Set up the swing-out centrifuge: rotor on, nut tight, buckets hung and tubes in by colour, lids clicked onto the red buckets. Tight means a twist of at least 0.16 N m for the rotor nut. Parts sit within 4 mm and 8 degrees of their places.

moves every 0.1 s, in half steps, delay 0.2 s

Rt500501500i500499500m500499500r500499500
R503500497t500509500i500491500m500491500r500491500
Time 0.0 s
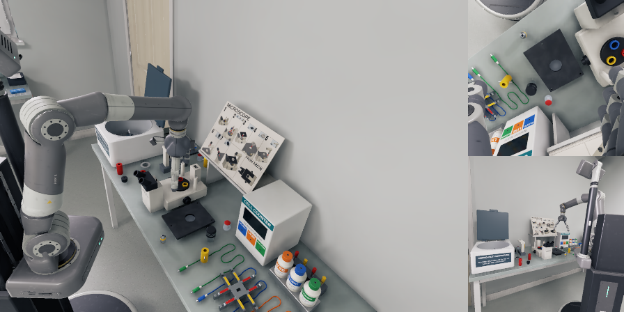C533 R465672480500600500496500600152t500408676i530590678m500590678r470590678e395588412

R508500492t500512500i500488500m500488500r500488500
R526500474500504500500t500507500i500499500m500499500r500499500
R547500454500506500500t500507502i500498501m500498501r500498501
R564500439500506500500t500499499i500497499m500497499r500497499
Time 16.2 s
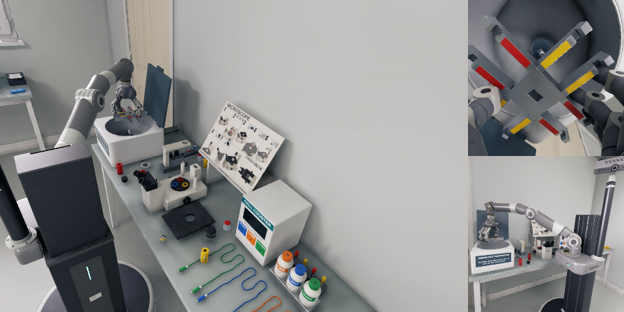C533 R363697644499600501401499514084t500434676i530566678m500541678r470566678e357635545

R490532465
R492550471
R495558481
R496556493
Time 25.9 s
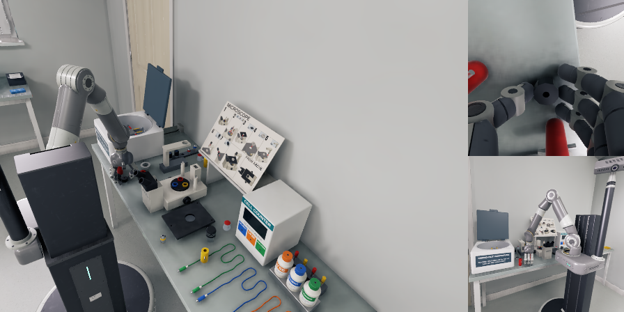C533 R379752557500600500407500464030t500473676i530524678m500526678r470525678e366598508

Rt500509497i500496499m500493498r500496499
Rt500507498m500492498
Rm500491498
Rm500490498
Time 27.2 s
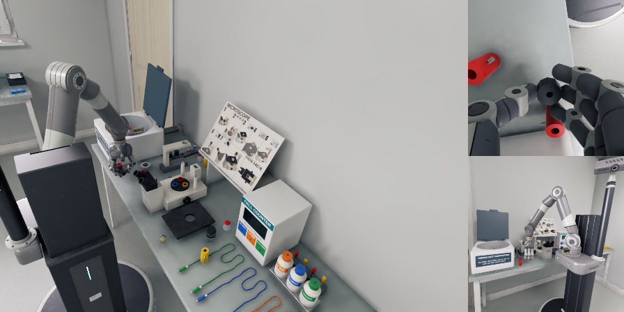C533 R379734558500600501407500463028t500477675i530516676m500528679r470518676e363591492

R483394596498480501500t500501500i500503501
R479398605500480500500m500492498r500502501
R480416607500480500500
R480438607500478500500t500502499i500501500
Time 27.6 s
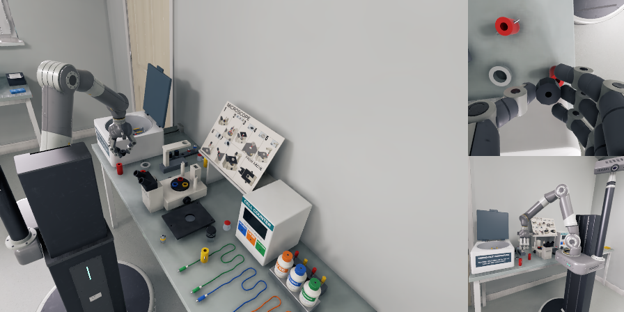C533 R376708578500600500413500450029t500475676i530520677m500527679r470521677e361591492

R479466610500478500500m500494498r500501500
R479488610500478500500
R478500608500478500500t500504499m500493498
R480502607502478499500t500507498i500499500m500492498r500499500
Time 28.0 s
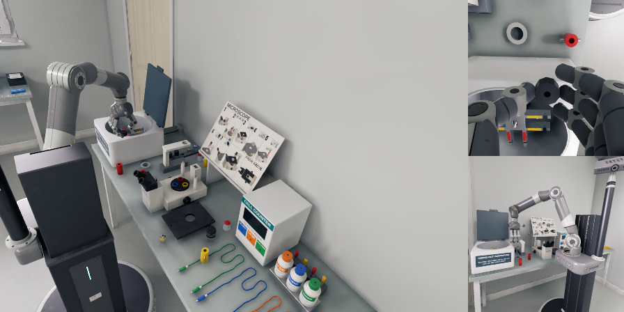C533 R372698599500600500421500438029t500474676i530520677m500526679r470522678e362598508

R479504605502478501500t500508498i500498500m500491498r500498500
R481506603502480501500
R483522596502482499500
R484540583502482499500t500505499m500492498
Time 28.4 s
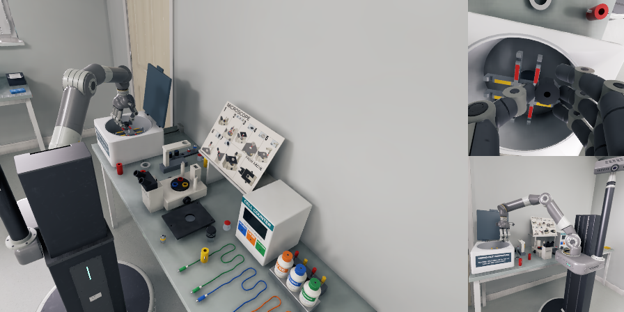C533 R367699625499600499434499425028t500475676i530519677m500527679r470521678e363613528

R488558555502488501500t500503499i500501500r500501500
R495564528t500502499i500502500m500493498
R501548510504498499500t500502499m500494498r500502500
R501528502t500502500i500502501m500494499
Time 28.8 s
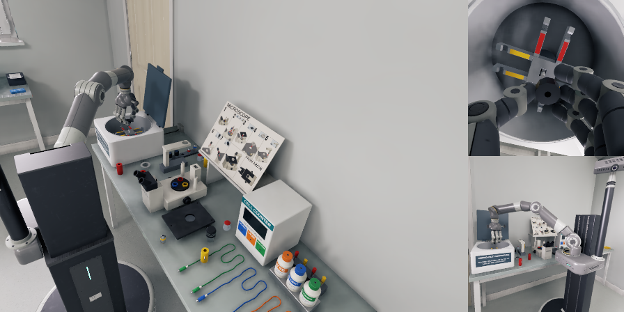C533 R364710637499600499441499420029t500475676i530519677m500527679r470521678e362627540

R499512498t500503499m500493498
Rt500506498i500499500m500492498r500499500
hold
Rt500505498m500493498
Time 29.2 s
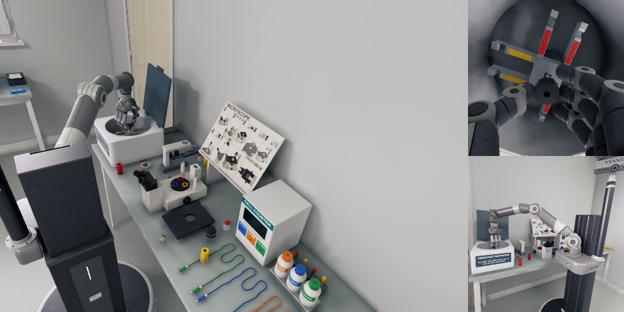C533 R364714638499600500441500419029t500474676i530521678m500526679r470522678e362627540

R500500500
R500502500t500504499
R500504500498502501500
R500510500t500505499m500492498
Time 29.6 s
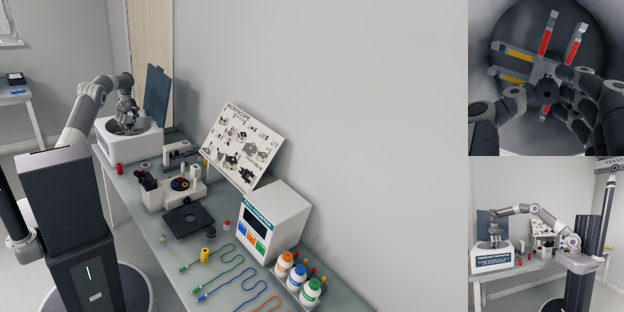C533 R364714638499600501441500419029t500474676i530520677m500526679r470521677e362627540

R500516500
R500520500
R500518500m500493498
R500512500t500504499
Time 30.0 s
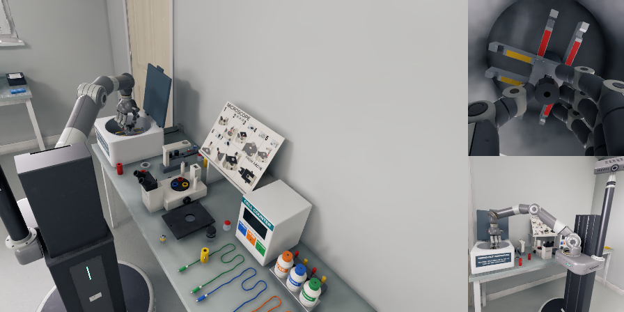C533 R364717638499600500440499420029t500474676i530520677m500526679r470521677e363629541

R500506500i500501500m500494498r500501500
Rt500503499
hold
Rt500504499m500493499
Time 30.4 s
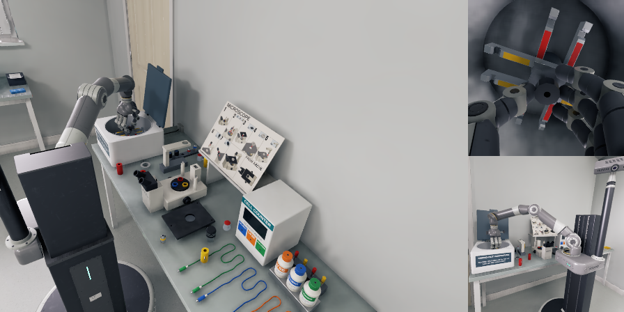C533 R364719638499600500440499420029t500474676i530521677m500527678r470522678e363629541

Rt500505499i500499500m500492498r500499500
R500502500500504500500t500506498m500491498
R500502500500524500500
R502502499500548500500t500505499m500493499
R502502499500574500500t500504499m500493498
R502502499500594500500
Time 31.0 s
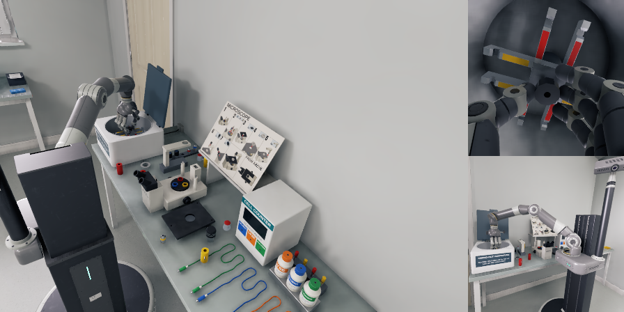C533 R364719638499600500427499432029t500475676i530520677m500527679r470521677e362629541

R501502498500604500500t500503499i500501500r500501500
R501502498500606500500
R499502498500604500500
R499502498500604500500
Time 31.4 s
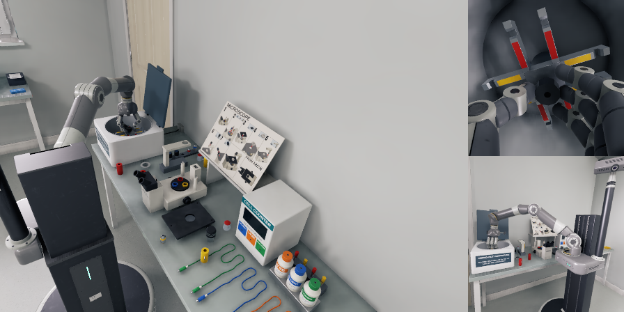C533 R365719638499600501400499491029t500475676i530520677m500527678r470521677e358628541

R499502498500604500500t500506499i500499500m500492499r500499500
R499502498500602500500t500507498i500498500m500491498e467502501
R499502498500602500500
R498502499500604500500t500505499m500492498
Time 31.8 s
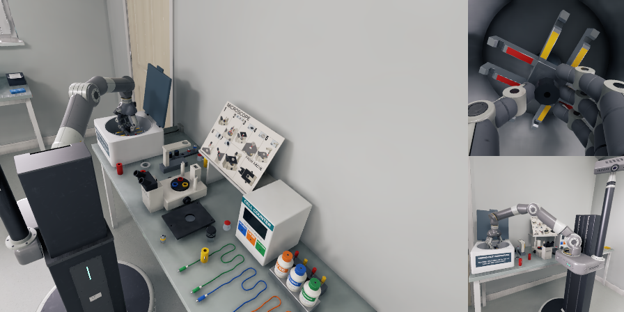C533 R365719637500600501430499571028t500475676i530520677m500526679r470521677e352628541

R498502499498604501500t500504499i500501500m500493498
R498502499498606501500t500503499i500502500m500494498r500501500
R498502499500608500500t500502499m500494499r500502500
R498502499500608500500m500495499
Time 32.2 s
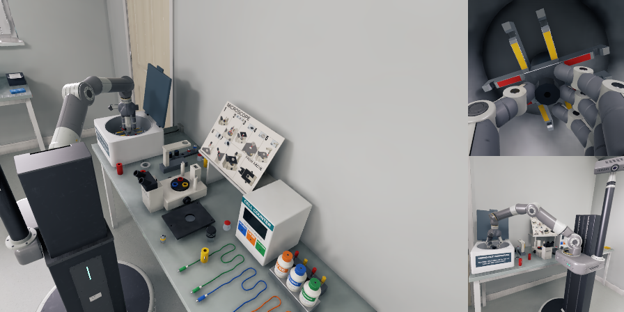C533 R364719637500600501492499600029t500475676i530519677m500526678r470521677e346630541

R498502501500608500500t500503499m500493498r500501500
R498502501500608500500t500506499i500499500m500491498r500498500
R498502501500608500500t500508498i500498500m500491498
R498502501500608500500t500509497i500497499r500497499
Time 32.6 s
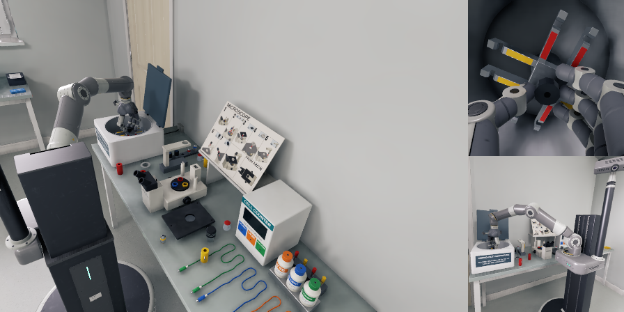C533 R364719637501600500568499573029t500474676i530521677m500526678r470522678e340632542

R499502502500608500500t500507498i500499500m500492498
R499502502500610500500t500505499m500493498r500501500
R499500502500608500500t500503499i500501500e474528509
R501502502500608500500i500502500
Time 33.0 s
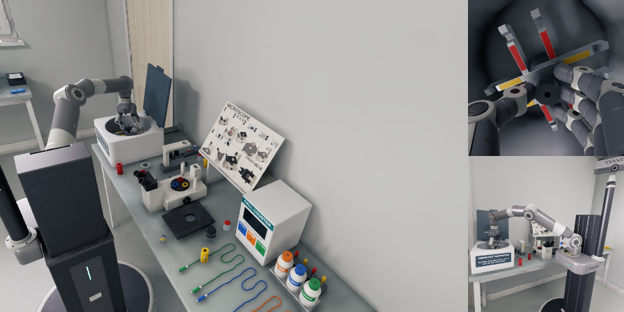C533 R364719637501600500599499489029t500475676i530519677m500527679r470520677e335636544

R501502502500608500500t500502499
R501500502500608500500
R501502502500608500500t500505498i500499500m500492498
R501502502500608500500t500508498i500498500m500491498r500499500
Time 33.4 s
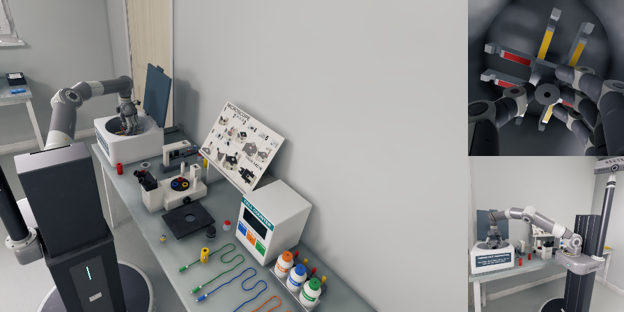C533 R364719637500600499567499426029t500474676i530521677m500527678r470521677e330642545

R502500501500610500500r500498500
R502502501500610500500t500508498m500490498
R502502499500608500500t500507498m500492498r500499500
R502502499500602500500t500505499r500501500
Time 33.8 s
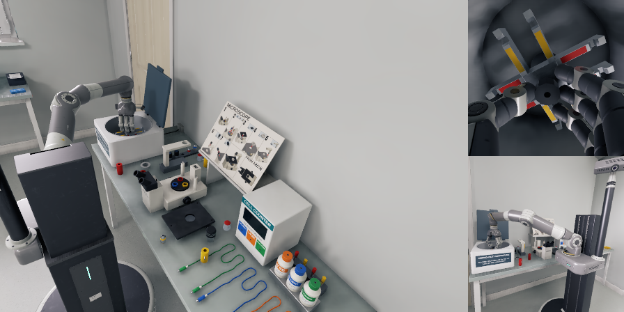C533 R364719638500600499490499400028t500475676i530519677m500527678r470520677e327648547

R502502499500584500500t500503499i500501500m500493498r500502500e485530506
R502500499500560500500t500502499i500502500
R500502500500532500500m500494499r500502501
hold
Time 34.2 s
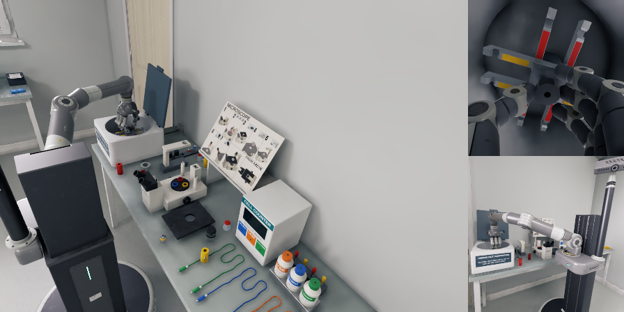C533 R364719638499600500426499433029t500474676i530520677m500527678r470521677e324653548

Rt500505499i500499500m500492498r500499500
Rt500507498i500498500m500491498
Rt500505499i500499500m500494499
Rt500501500m500498500r500501500
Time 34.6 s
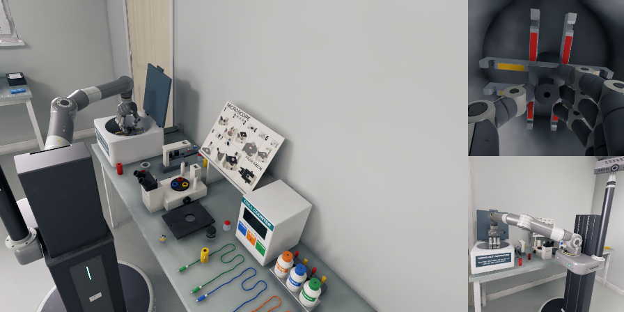C533 R364719638499600500423499436030t500474676i530519677m500527679r470521678e324654548

Rt500499500i500502500m500501500r500502500
Rt500497500i500504500m500502500r500504501
Rt500496500i500505500m500503500r500505501
Rt500495500i500507500m500504500r500506500
Rt500494500i500508501m500504500r500507500
Rm500502500
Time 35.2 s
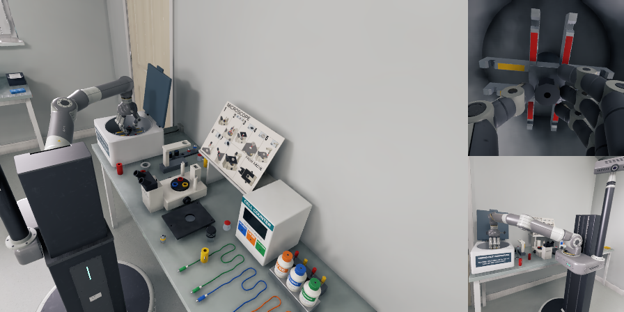C533 R364720638499600500423499436038t500470676i530526677m500531679r470527678e324654548

Ri500504501m500500499
hold
R500498500500496500500r500501500
R500500500500474500500i500501500
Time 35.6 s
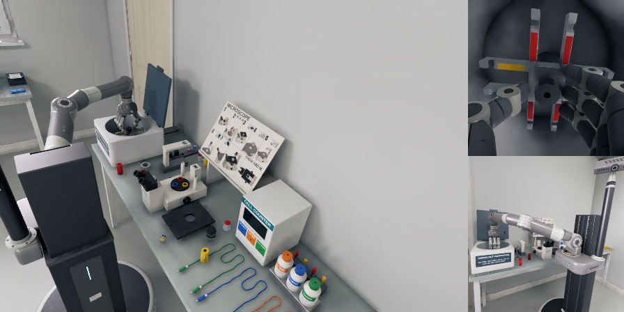C533 R364719638499600500423499436042t500466676i530530678m500531678r470531678e324654548

R500500500500448500500
R500500500500420500500
R498498501500400500500
R498498499500392500500
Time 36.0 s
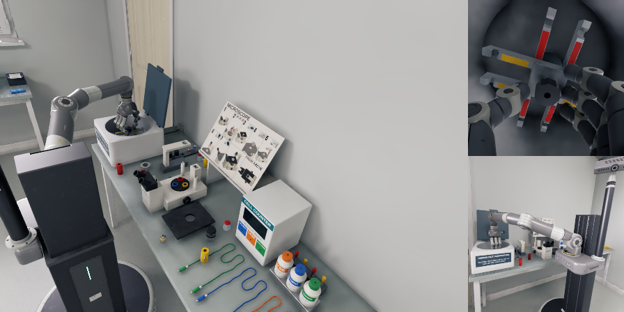C533 R364720638499600499461499408042t500466676i530531678m500531678r470531678e326651547

R498498499500390500500
R498500499500388500500
R499500498500390500500
R499500498500390500500
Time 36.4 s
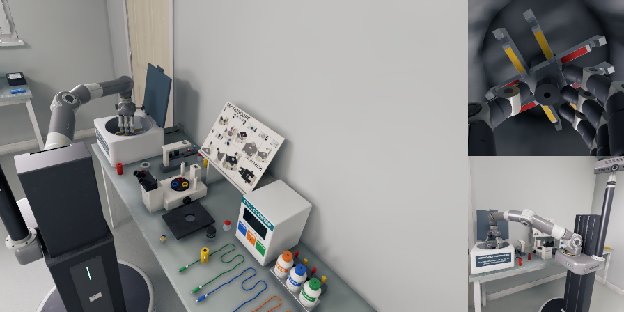C533 R364719638500600499533499406042t500466676i530531678m500531678r470531678e330644546

R499498498501390502500e515480494
R499498498501390502500
R499500498500390500500
R499500498500390500500
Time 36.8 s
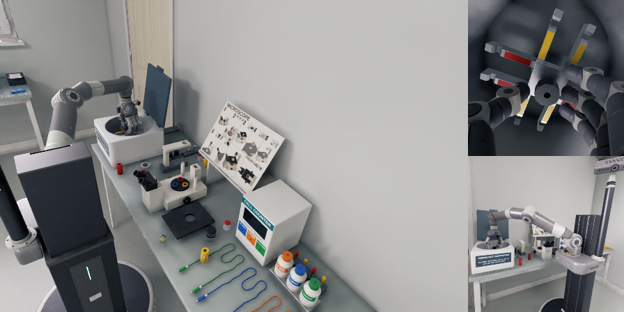C533 R364719637500600499593500462042t500466676i530531678m500531678r470531678e333639544

R501500498500390500500
R502498499500390500500
R501498498500390500500
R502500499500392500500
